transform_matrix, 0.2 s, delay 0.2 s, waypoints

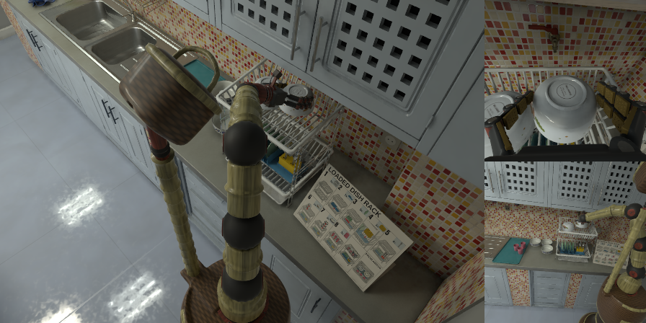R 671 370 461, 89 -12 -44, -9 -99 11, 129. Base. Camera -232 -277 1424, 42 45 -79, 73 -68 0
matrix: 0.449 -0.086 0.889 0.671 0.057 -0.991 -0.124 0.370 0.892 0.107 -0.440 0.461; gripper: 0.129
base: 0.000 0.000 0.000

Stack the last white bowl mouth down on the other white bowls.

matrix: 0.442 0.000 0.897 0.671 0.095 -0.994 -0.046 0.447 0.892 0.105 -0.440 0.483; gripper: 0.116
